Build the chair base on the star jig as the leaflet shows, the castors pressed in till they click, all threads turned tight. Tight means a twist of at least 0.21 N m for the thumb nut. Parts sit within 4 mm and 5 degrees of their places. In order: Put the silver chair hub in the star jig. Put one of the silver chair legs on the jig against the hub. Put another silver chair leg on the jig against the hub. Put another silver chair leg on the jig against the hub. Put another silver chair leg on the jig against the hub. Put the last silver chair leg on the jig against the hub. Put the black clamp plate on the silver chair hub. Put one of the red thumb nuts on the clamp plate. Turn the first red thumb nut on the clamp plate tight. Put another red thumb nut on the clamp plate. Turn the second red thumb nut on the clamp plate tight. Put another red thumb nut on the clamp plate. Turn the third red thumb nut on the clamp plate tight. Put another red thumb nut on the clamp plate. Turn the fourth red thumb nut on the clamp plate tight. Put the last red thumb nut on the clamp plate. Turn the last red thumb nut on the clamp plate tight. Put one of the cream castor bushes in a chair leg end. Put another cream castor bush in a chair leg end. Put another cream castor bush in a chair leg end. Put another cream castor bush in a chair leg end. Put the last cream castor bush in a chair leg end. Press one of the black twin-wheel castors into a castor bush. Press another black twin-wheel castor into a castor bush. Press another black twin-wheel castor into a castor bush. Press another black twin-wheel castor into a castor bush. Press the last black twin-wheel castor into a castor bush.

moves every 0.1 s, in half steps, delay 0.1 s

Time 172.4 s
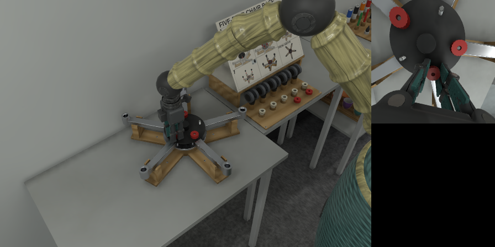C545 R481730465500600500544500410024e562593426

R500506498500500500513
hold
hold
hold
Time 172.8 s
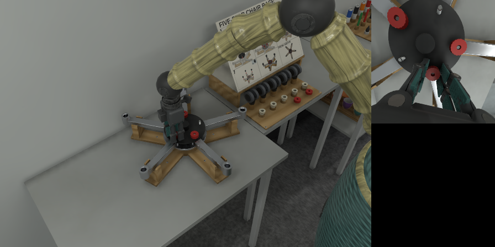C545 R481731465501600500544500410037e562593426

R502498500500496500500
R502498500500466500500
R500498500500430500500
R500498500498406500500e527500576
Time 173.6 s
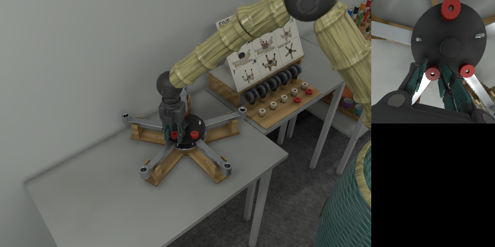C545 R481731465501600500599499487037e570594450

R500498500500390500500e528524584
R500500500498392500500
R500500502498390500500
R500500500500390500500
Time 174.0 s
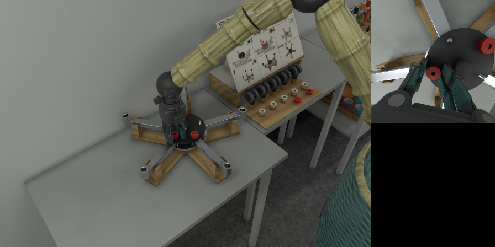C545 R481731465501600500582499557037e575598464

R500498498500390500500e523538575
R500500498500390500500
R500500502498390500500
R500500500498390500500e519548563
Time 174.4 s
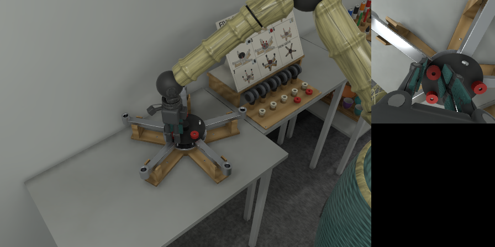C545 R481731465501600500511500599037e580606479

R500500498500390500500
R500500498500390500500e514548554
R498498500500390500500
R500500500500390500500
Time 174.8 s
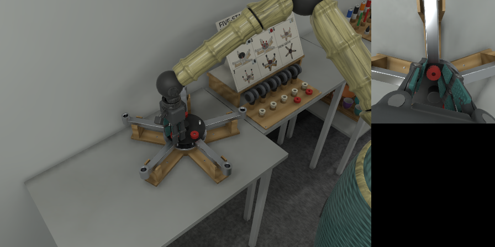C545 R481730464501600500433501574037e583616492

R500500498500390500500e511546542
R500500498500390500500
R500502502498394500500
R500500500498396500500e508542531
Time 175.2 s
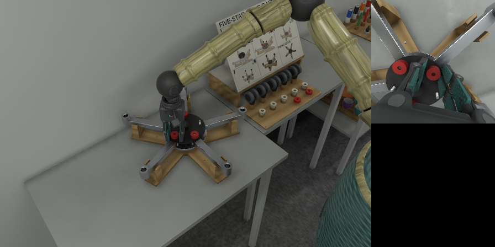C545 R481730465501600500400501500037e585626501

R500498498500396500500
R500500500500414500500e504532521
R500500498500442500479
R500500498500468500500
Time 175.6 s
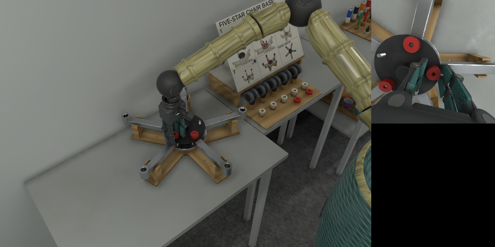C545 R481730465501600500426500433037e587634506

hold
R500500500
hold
R500500500500524500500
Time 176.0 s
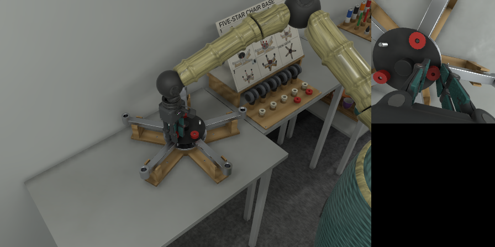C545 R481730465501600500437500423027e587635507

R500500500500556500500e499484490
R500500500500582500500
R500500500500598500500e497466477
R500500500500608500500
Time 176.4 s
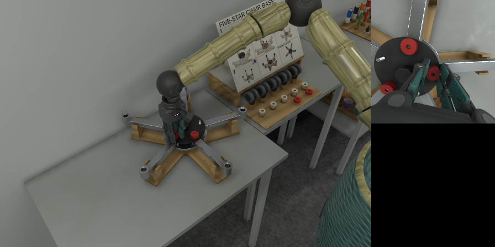C545 R481730465501600500413501451026e586631504

R500500500500608500500e495460471
R500500500500608500500
R500500500500610500500e492458465
R502500500500610500500
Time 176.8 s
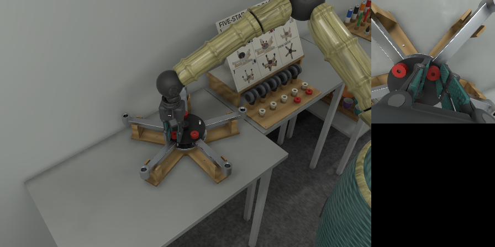C545 R481730465501600499405501530026e585623498

R502500500500608500500e489458456
R502500498500606500500
R502500498500608498500e486456448
R502500498500610498500
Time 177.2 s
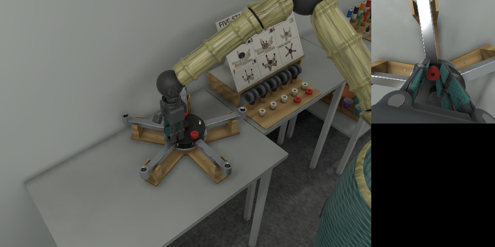C545 R480730465500600500458500591026e583613488

R502502498500608498500e483456440
R502502498500608498500
R502502498500610498500e478462433
R502502496500608498500
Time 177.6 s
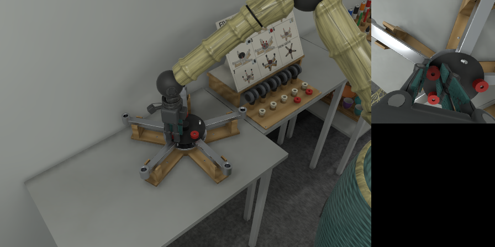C545 R480730465500600500539500592026e579604475

R502502496500608500500
R502502496500608498500e475472423
R502502496500608498500
R502502496500608500500
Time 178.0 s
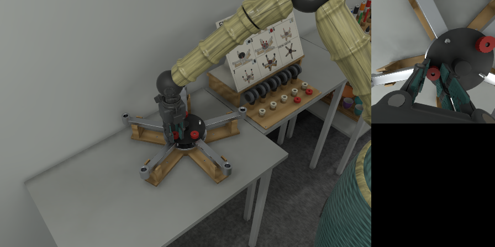C545 R481730465500600500594500533026e574596459

R500502496500608498500e471484418
R500502496500610498500
R500502496500608500500
R500502496500600498500e471498422
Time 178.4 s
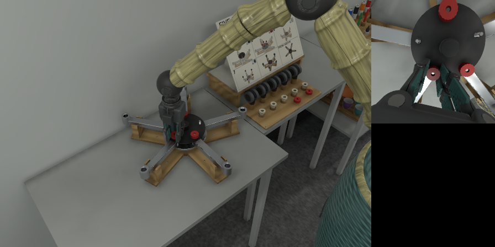C545 R481730465500600500589500454026e568593442

R500502496500584498500
R500502496500554498500
hold
hold
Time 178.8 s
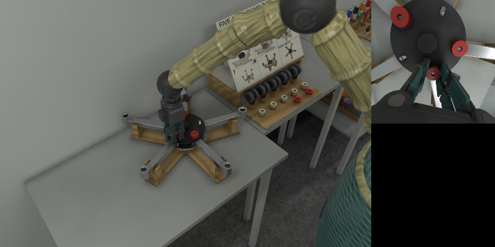C545 R481730465500600500545500411026e563593428

R500502496500500500510
hold
hold
hold
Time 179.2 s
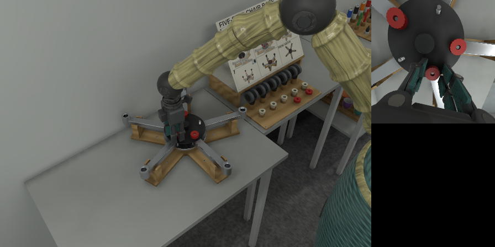C545 R481730464500600500543500410037e563593427

R500500500500498498500
R500500500500472498500
R500500500500436500500
R500500500498410500500e527500578
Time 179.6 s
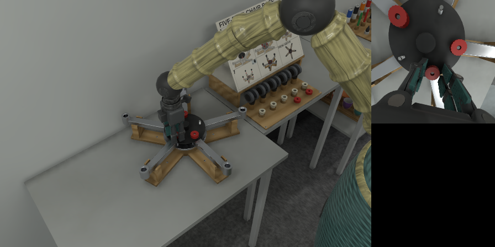C545 R481731464501600500551500414037e563593428

R500500500498396500500
R500498502500390500500
R500498500500388500500e530512586
R500500498500388500500
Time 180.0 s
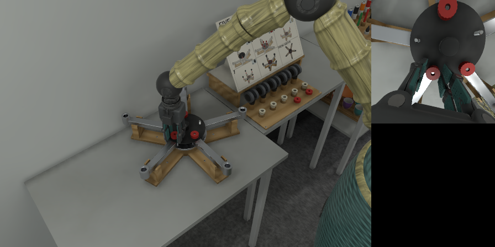C545 R481731465501600500596499472037e569593445

R500500502498390502500
R500500500498392500500e528530586
R500498498500392500500
R500500500500390500500
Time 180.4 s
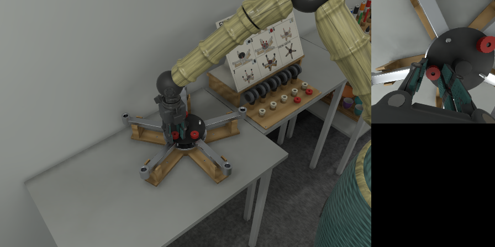C545 R481730465501600500584500554037e575598464

R500500500500388500500e523542577
R500502500500390500500
R500500500500390500500
R500498498500390500500e517546562
